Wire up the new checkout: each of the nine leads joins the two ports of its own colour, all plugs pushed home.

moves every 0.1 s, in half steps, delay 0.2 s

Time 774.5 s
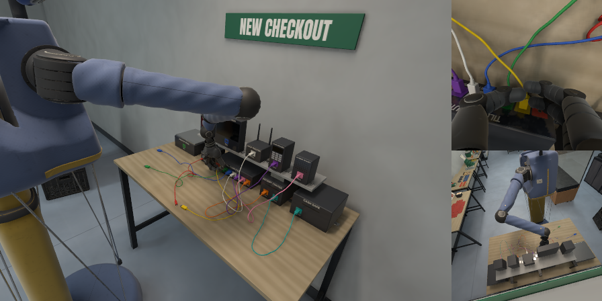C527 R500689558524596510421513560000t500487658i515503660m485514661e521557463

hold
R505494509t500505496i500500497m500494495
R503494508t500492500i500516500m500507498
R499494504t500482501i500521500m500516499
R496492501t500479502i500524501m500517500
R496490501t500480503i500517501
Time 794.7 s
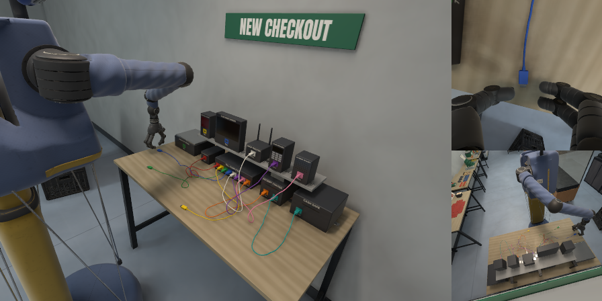C527 R391689626500600499449500414040t500468659i515530660m485531660e450550551

hold
hold
R512504492502498499500t500505500i500495500m500495500
R527508485
R534510482501498502500i500495500m500495500
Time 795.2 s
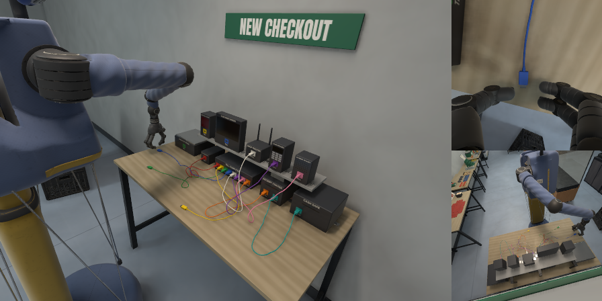C527 R391689625500600499449500414040t500468659i515530660m485531660e451550551

R530510484501496502500t500503500i500495500m500495500e523502488
R530510484i500495500m500495500e523498486
R527508485500498500500t500503500
R516514490500498500500t500503500
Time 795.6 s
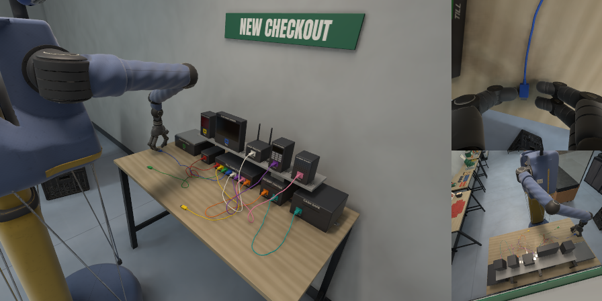C527 R399692622500600500451500413028t500473659i515524660m485524660e457550547

R507520496t500500499
R499518498t500504497i500496498m500496498
R498514501t500501500i500499500m500499500
R498508501t500504499i500497499m500497499
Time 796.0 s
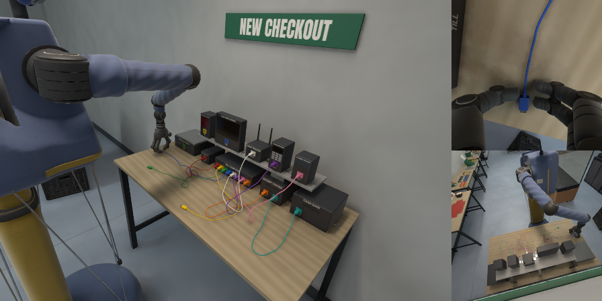C527 R402695620500600500452500412023t500476658i515521660m485521660e458552546

R499504498t500500501i500502501m500501501
Rt500500501
R497500499m500502501
hold
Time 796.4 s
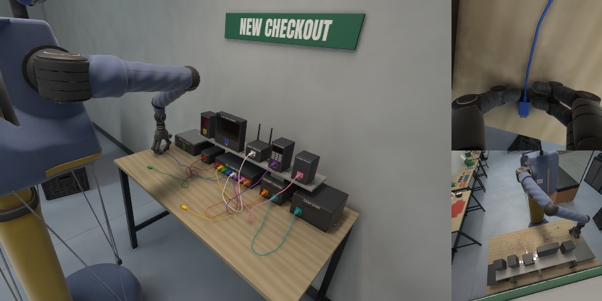C527 R402697620500600500452500412018t500478658i515519659m485519659e458553546

hold
R494498502t500504500i500497500m500496500
R492498503t500505500i500496500
Rt500505500m500495500
Rt500504500i500496500m500496500
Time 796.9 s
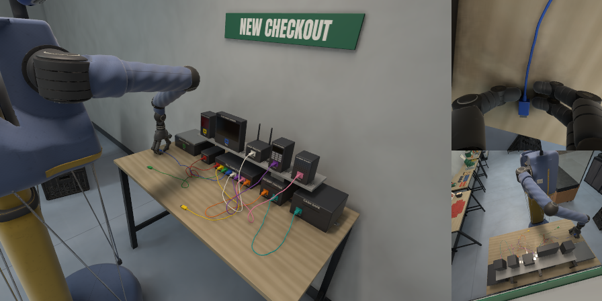C527 R402697621500600500452500412015t500481658i515518660m485518660e457554547

Rt500503500i500496500m500496500
Rt500503500i500496500m500495500
R497500499t500498500i500496500m500501500
Ri500496501
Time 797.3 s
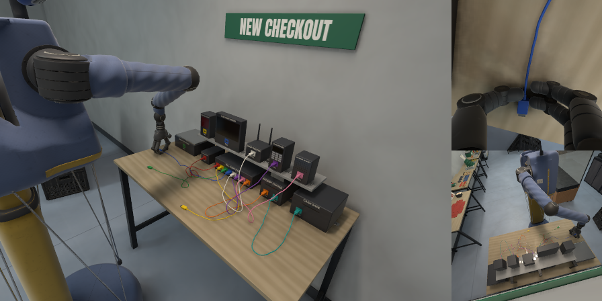C527 R402697621500600500452500412007t500484659i515514660m485514660e457554547

Ri500496501
Ri500495500
Ri500495500
Ri500495500
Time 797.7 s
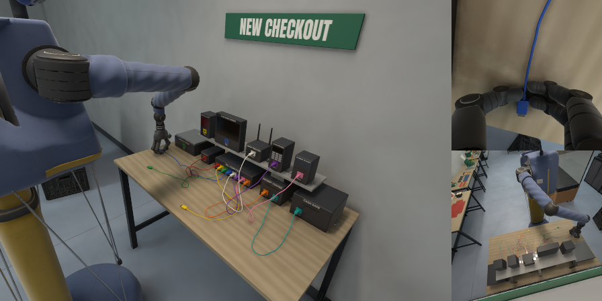C527 R401697621500600500452500412008t500482658i515509660m485516660e457554547

Ri500495500
Rt500502500i500501500m500499500
Rt500504499i500500499m500498499
R498498501t500506498i500499499m500496499
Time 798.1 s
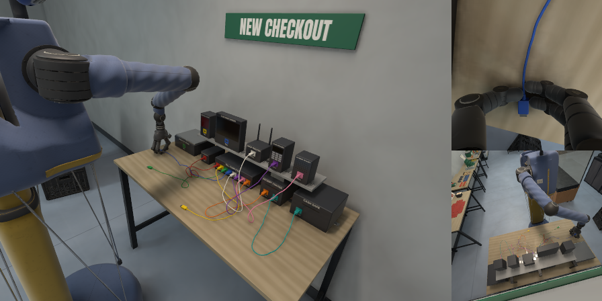C527 R401697621500600500452500412005t500482658i515505660m485516660e457554547

R497492499i500497499
R497486499t500505498m500496499
R499480498
R499476498
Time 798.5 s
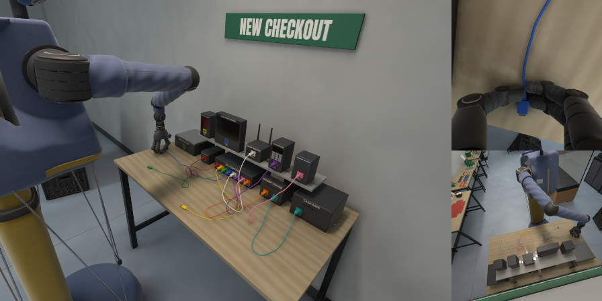C527 R401696621500600500452500412002t500485658i515505659m485514660e458553547

R497474499t500502499m500498499
R497474499i500499500m500498500
R498484501
R498492501
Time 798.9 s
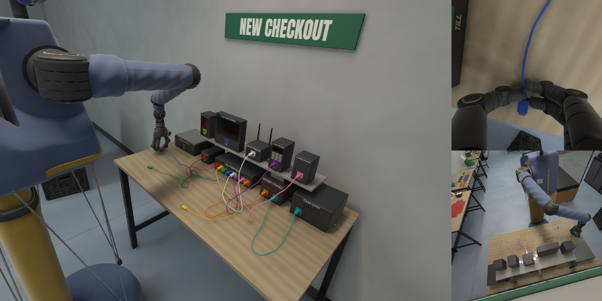C527 R401691621500600501452500412002t500485658i515505660m485514660e459550546

Ri500498499
R497498499
R499496496500502500500
R506480485500514500500
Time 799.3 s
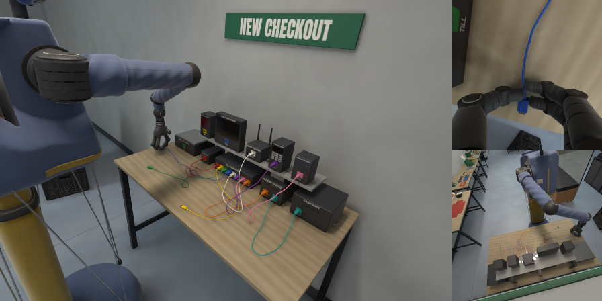C527 R401691621500600500452500412002t500485658i515505660m485514660e459549546

R515462474500526500500
R523444461500530500500
R528430453500532500500t500503499i500498499m500497499e557462462
R533418442500532500500i500497499
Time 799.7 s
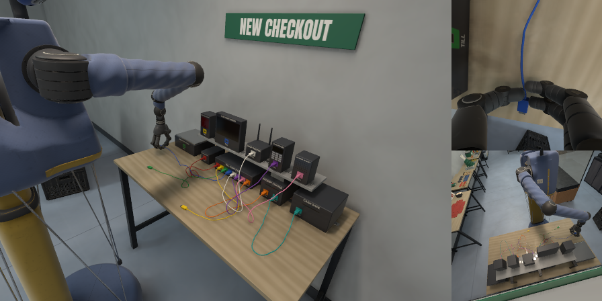C527 R405684616500600501439501421002t500485658i515505660m485514660e466546542

R537412435498532501500t500504498m500496498
R540410432498532501500t500505498i500497498
R544414430498532501500t500505497i500496498m500495498
R551420426498532501500t500505497e564456432
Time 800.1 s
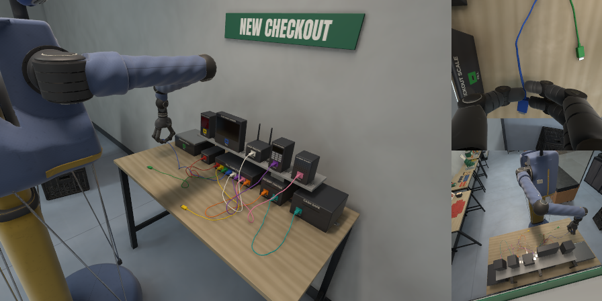C527 R413666603500600502421501438001t500485659i515504660m485514660e482536530

R555428425496532501500e563456428
R559434419496532501500e564460420
R561438418498532501500
R563442416497532499500
